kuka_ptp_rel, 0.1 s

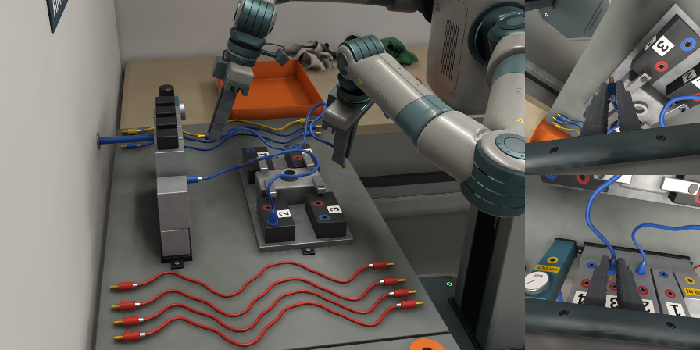R joints 97 -2 -91 80 -103 86 -99, 665 142 1002, 34 1 -94, -4 100 0, 13. L joints 70 66 -61 138 99 -82 29, 409 223 977, 0 -38 -92, 67 69 -29, 13. Torso joints 682. Base. Camera 702 1388 1583, -10 -87 -48, -99 11 0

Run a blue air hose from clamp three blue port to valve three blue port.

R: PTP_REL {A1 -1.21, A2 -0.42, A3 -0.85, A4 -1.36, A5 -0.89, A6 -1.23, A7 -0.56}
R: GRIP(0.3)
L: PTP_REL {A1 -1.32, A2 3.74, A3 1.16, A4 -0.44, A5 -0.13, A6 3.05, A7 -6.35}
L: GRIP(0.0)
